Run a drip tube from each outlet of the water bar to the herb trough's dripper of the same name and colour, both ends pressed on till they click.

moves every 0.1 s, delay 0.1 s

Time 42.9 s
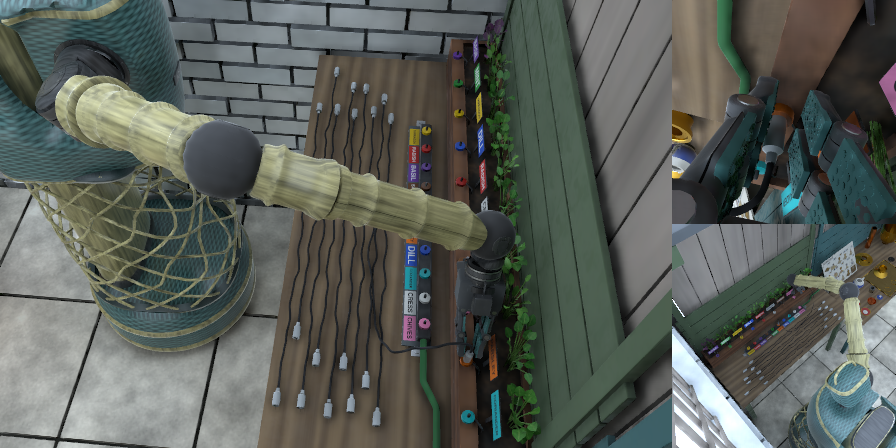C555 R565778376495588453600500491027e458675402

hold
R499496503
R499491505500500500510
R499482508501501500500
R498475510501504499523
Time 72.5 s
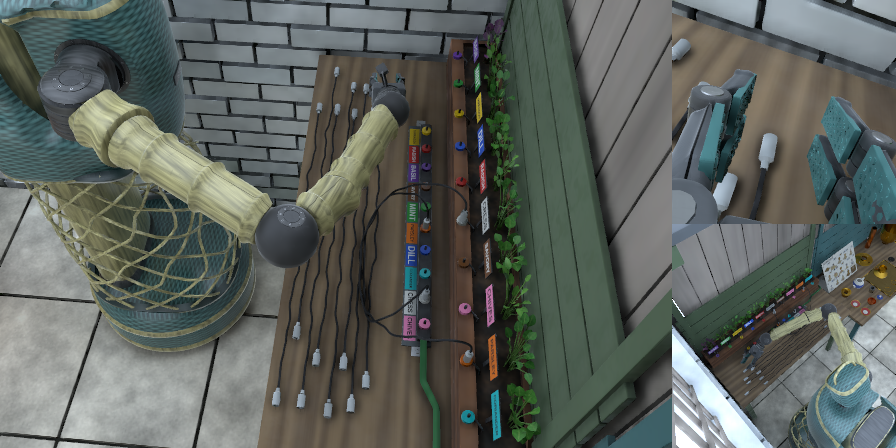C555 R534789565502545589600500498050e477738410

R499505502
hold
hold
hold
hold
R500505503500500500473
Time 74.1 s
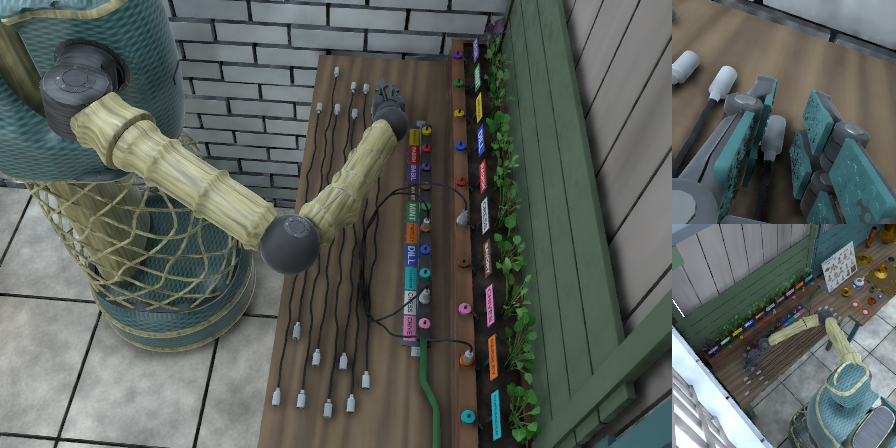C555 R535803569502543590600500497023e477751414

hold
hold
hold
hold
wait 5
R499497500
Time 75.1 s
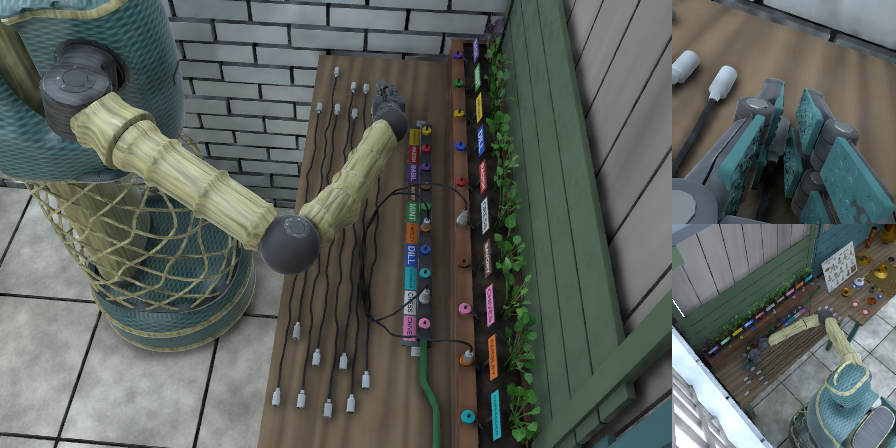C555 R535803569502543590600500497012e477752414

R499492499
R499483498
R498475496499501500500
R498467492495504500500e499464489
R497464489491507500500e499451489
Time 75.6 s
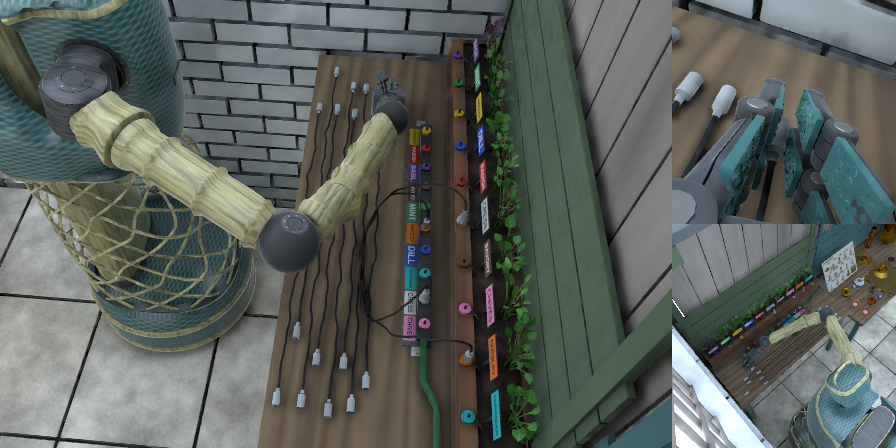C555 R535792567505546589600500494012e477741411

R496466490489509501500e500442493
R497471491488510502500e500439499
R498474491487511502500e498443501
R497471490485513504500e497450503
R496467488483515506500e496458503
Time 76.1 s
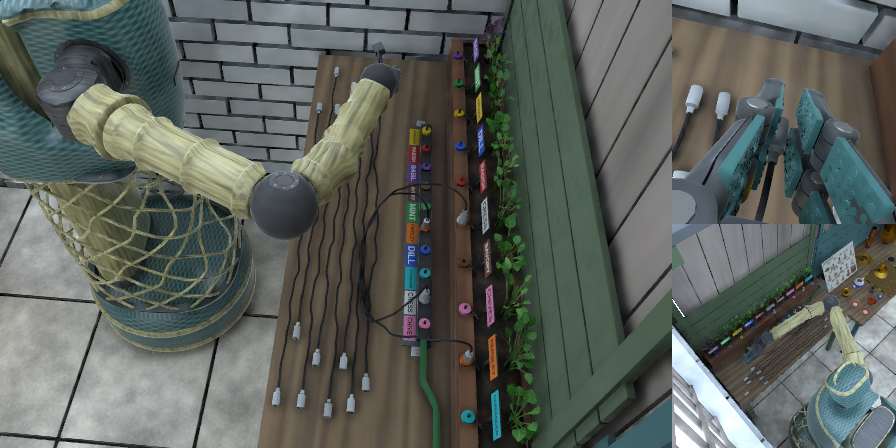C555 R533775560520565574597500474012e477709411

R498464486482518506500e496454508
R499465484481520508500e496446515
R500467482481522510500e496446520
R502474481483523511500e496453521
R504481479486525512500e496462520
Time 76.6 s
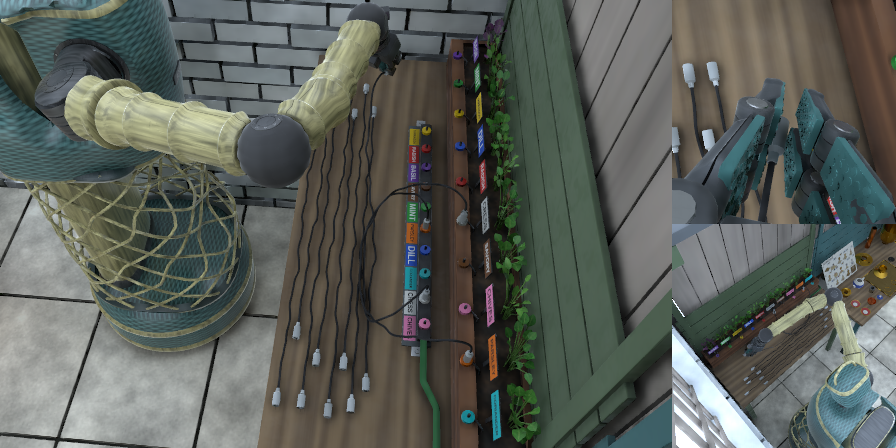C555 R533758552529586542582500443012e475687416

R506488477488526512500e497471518
R507491475489527512500e499478517
R507492475491527513500
R508493474492527514500
R508494473494526514500
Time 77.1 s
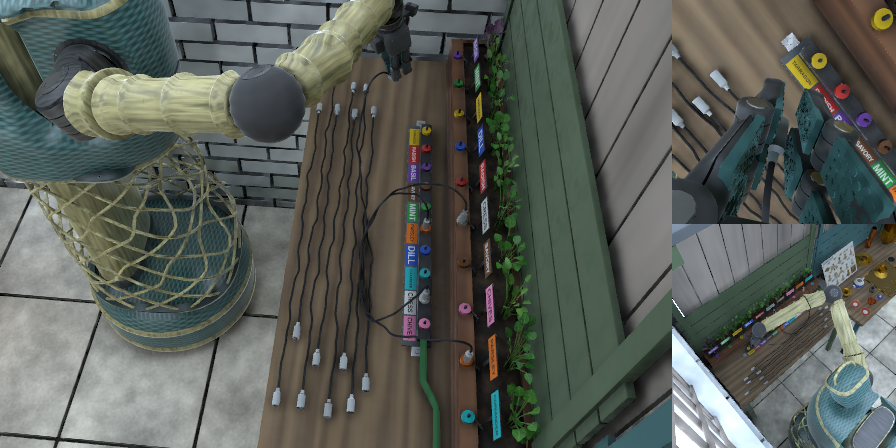C555 R537751537521597511545501411012e473671426

R508494473496527515500
R508494472497527515500
R508496471498527514500
R507498470500527513500
R506500469501528511500
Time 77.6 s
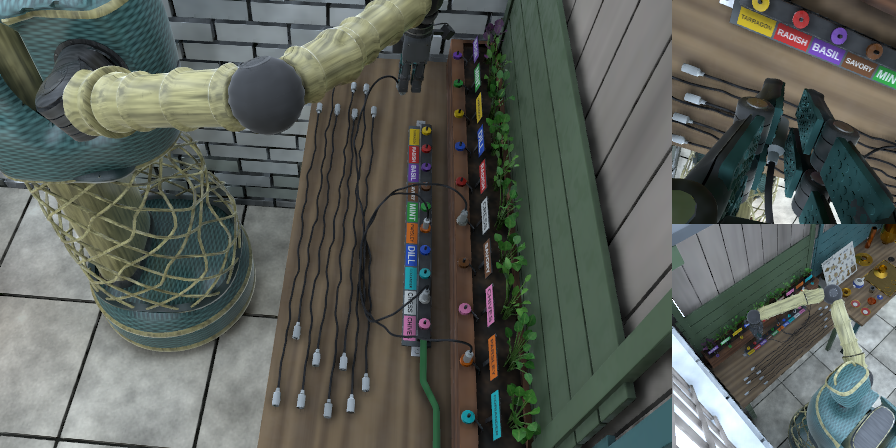C555 R543748519495600501489501401012e472669426

R504502468502529509500
R503503468502529508500
R503504468503529507500
R503505469504529507500e489516471
R502505469505529506500e488521468
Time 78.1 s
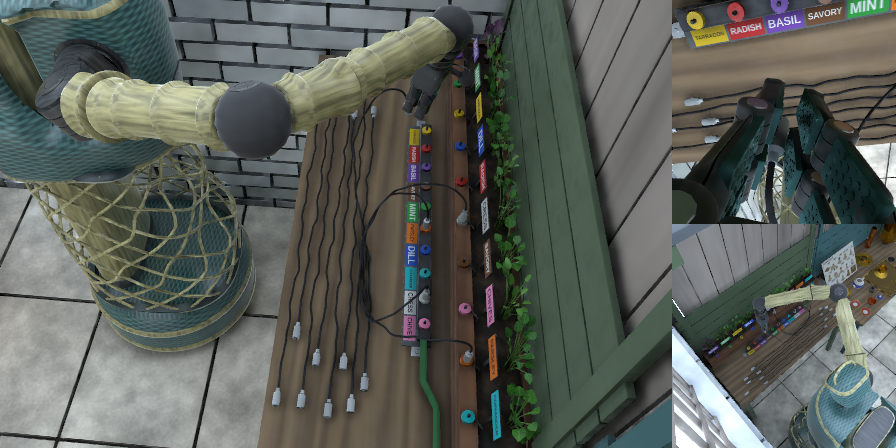C555 R546749503484598512442500418012e468671418

R504509470505528505500e487518470
R507516475505527504500
R511524482506527504500
R516534488506527503500
R519539492506525502500
